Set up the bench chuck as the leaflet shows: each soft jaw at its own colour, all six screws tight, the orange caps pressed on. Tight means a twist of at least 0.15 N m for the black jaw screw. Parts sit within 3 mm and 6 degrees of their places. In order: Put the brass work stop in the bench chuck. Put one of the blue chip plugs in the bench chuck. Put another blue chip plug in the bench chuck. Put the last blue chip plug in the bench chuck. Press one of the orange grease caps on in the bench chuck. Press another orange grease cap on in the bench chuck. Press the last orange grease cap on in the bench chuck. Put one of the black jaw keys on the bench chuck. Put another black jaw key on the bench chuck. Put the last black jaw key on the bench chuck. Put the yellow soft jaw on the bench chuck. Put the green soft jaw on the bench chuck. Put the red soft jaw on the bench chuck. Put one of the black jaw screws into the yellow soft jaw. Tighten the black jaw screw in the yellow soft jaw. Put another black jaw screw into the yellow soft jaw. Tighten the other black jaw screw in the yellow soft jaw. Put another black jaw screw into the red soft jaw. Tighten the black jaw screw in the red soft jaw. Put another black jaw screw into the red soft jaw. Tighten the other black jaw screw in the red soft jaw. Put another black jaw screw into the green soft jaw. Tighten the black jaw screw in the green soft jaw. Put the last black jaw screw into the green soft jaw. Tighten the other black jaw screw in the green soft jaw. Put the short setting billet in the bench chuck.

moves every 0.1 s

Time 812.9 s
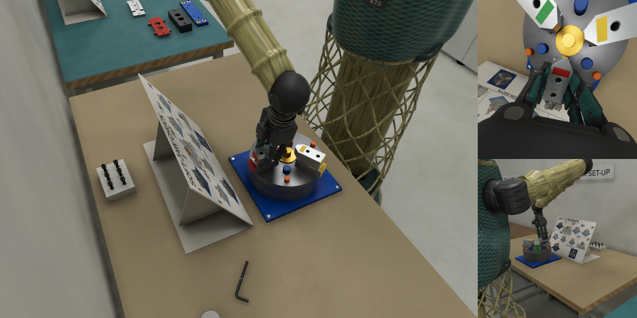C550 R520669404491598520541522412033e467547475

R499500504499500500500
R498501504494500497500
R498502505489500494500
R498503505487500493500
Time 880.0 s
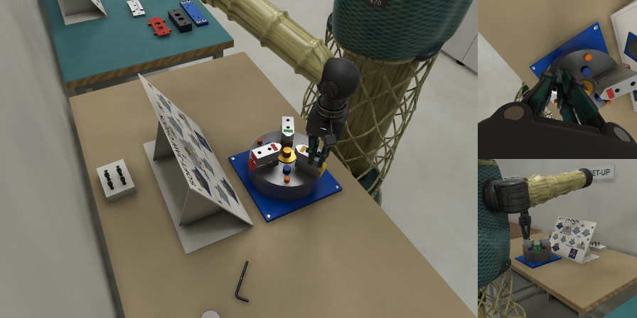C550 R550665396500600500411500545010e465566471

R498501501500515501500
R499500500500505501500
R500501500
hold
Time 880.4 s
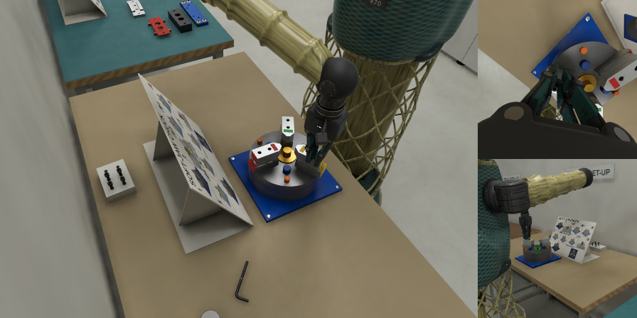C550 R549665396500600500418500557010e465566471

R500501500500498500515
R502501499500488500506
R504501498500477500500
R506501498500464501500
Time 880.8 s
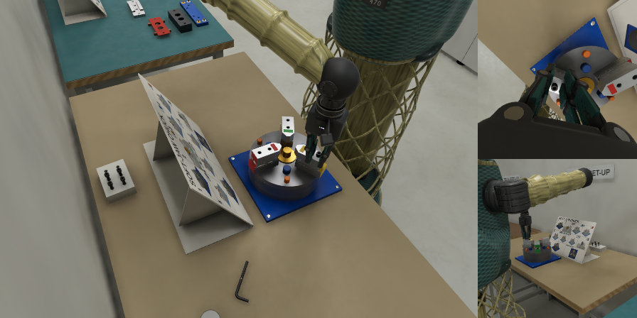C550 R550665396500600500409500542016e465566471

R508501498500453501500e503502495
R508499499500449500500e503502496
R508499501500449500500e503501496
R508499503500449500500e502500497
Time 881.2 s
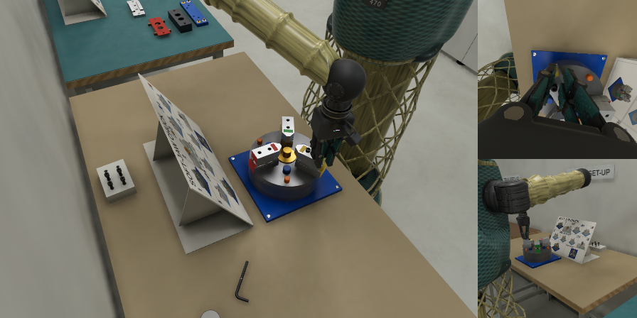C550 R553665395500600500405500470017e467566468

R508500504500449500500e501501498
R507500506500449500500e501500499
R505500507500449500500e499499501
R503500507500449500500e498499502
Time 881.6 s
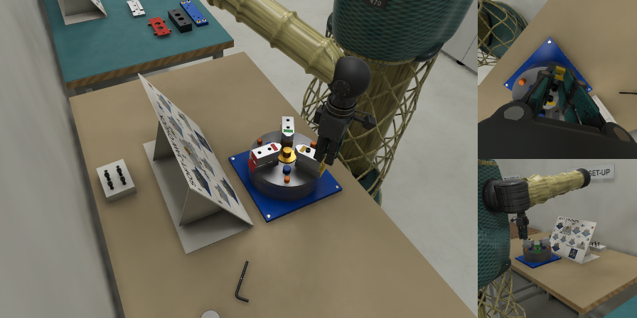C550 R556665398500600500454500411017e467566468

R503499508500449501500e498500502
R501500508500449501500
R499500508500449500500
R497499508500449500500
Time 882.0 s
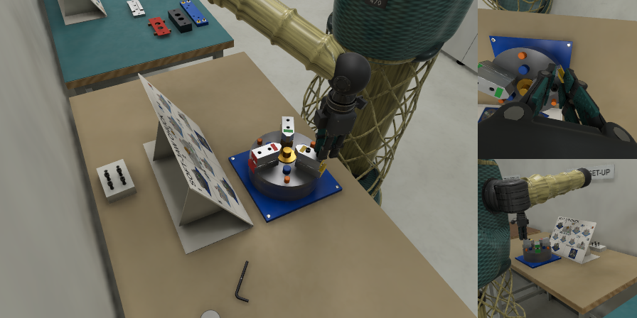C550 R556665401500600500530500405017e466565469

R496500507500451500500e496498506
R496500505501459500500e496501505
R497500503501471501500e497502503
R499500501500485501500
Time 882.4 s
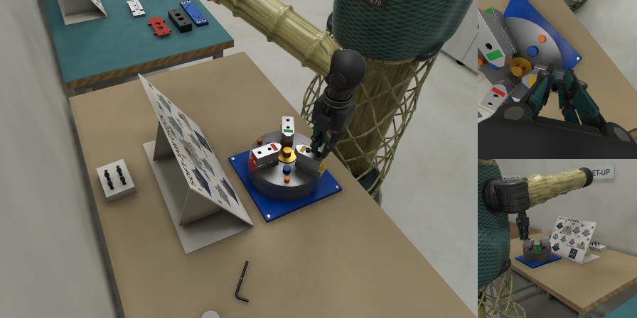C550 R554665404500600500580500440017e465565471

hold
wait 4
R500500500
hold
hold
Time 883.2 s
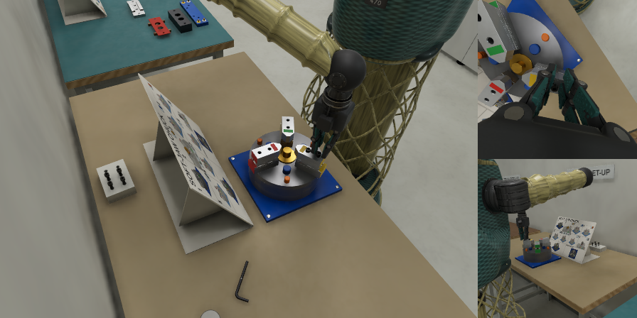C550 R554665404499600500582501443017e465565471

R501500499500511500483
R503500498500523499500
R504500496500536500500
R504500494500546500500
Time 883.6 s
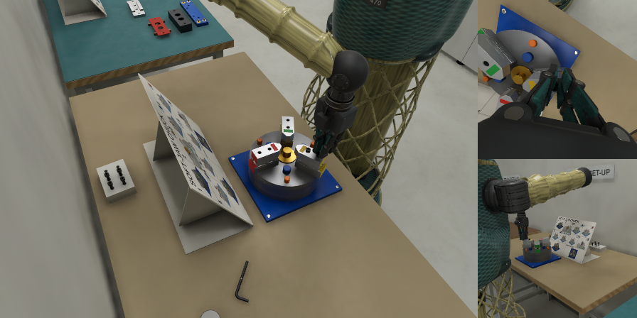C550 R556665402499600500551501414011e466565470

R503500493500550499500e503503496
R502500492500551499500e502504497
R500500492499551500500e502503497
R498500492499551500500e500502499
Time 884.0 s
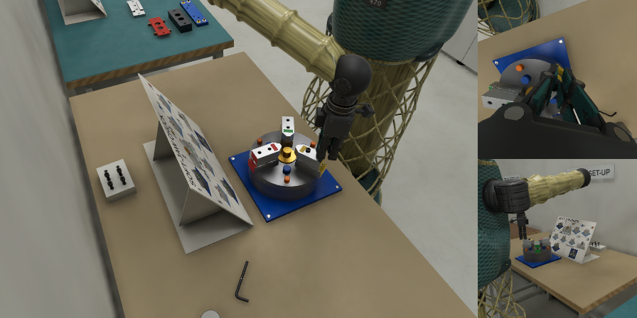C550 R556665399500600500476500403010e467566468

R497500493499552500500e501500499
R495500493499552500500
R494500495500551500500e498501502
R493500496500551500500e497502503
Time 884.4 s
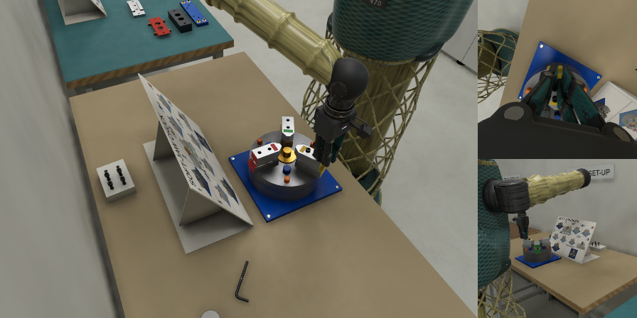C550 R554665396500600500414501449010e467566468

R492500497500551501500e497501503
R491500499500551501500
R491500500500550501500
R491500502500549501500
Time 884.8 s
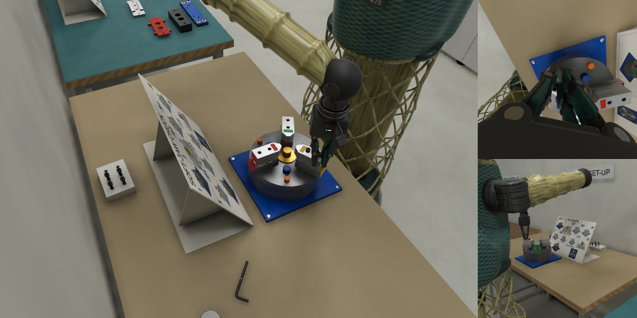C550 R551665395500600500403500524010e466566470

R493500502500540501500
R495501502500528501500e497500504
R497500502500515501500e498501503
hold
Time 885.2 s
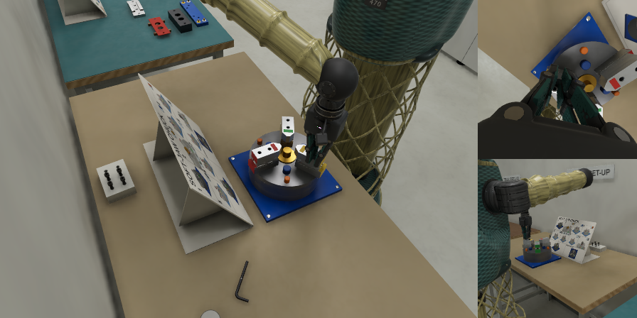C550 R549665396500600500418500558010e465566471

hold
hold
R501500499500488500514
R503501498500476500506
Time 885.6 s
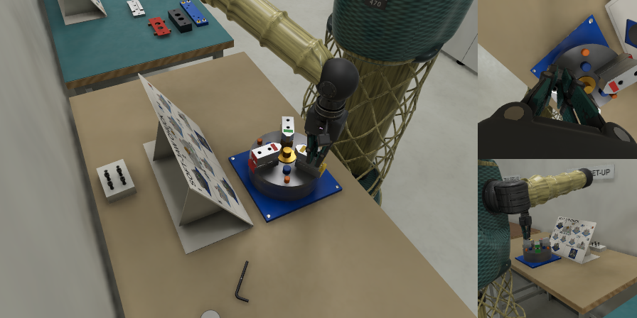C550 R549665396500600500412500548015e465566471

R505501498500463501500
R508500498500453501500e504500494
R509501499500448500500e503503495
R508500501500448500500e503502496
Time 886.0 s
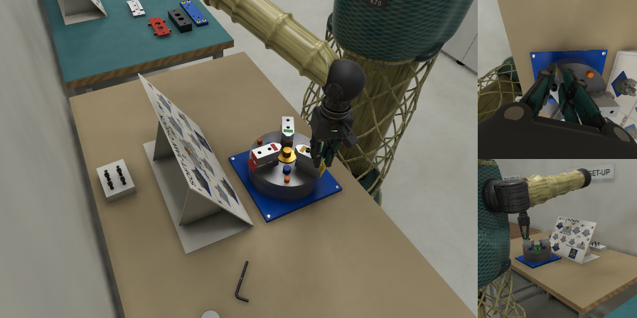C550 R552665395500600500402500479017e467566469

R508499503499449500500e503500497
R508499504500449500500e500500499
R507499505500449500500
R506500506500449500500
